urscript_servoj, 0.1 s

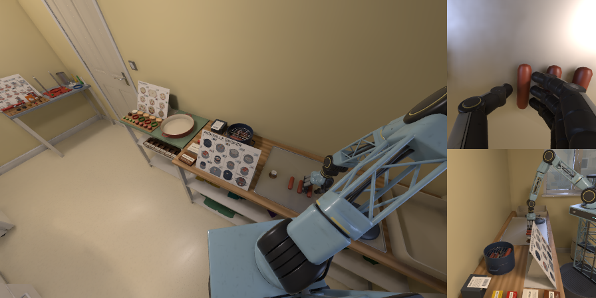R joints 67 46 17 119 -38 20 -74, 393 -436 39, 0 1 -100, 58 82 0, 35, tips 0 -30 176, 30 28 178, 0 28 178, -30 28 179. Torso joints 603. Base. Camera 18 193 933, 66 -9 -74, -13 -99 0
servoj([1.1699, 0.8094, 0.2968, 2.0810, -0.6605, 0.3510, -1.2876])
rq_move(196)
set_thumb([0.000, -0.030, 0.176])
set_index([0.030, 0.028, 0.178])
set_middle([0.000, 0.028, 0.178])
set_ring([-0.030, 0.028, 0.179])
set_torso([0.603])
set_base([0.000, 0.000, 0.0000])

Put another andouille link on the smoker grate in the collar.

servoj([1.1578, 0.8206, 0.2824, 2.0794, -0.6677, 0.3351, -1.2790])
set_ring([-0.030, 0.028, 0.178])
set_base([0.000, 0.000, -0.0001])
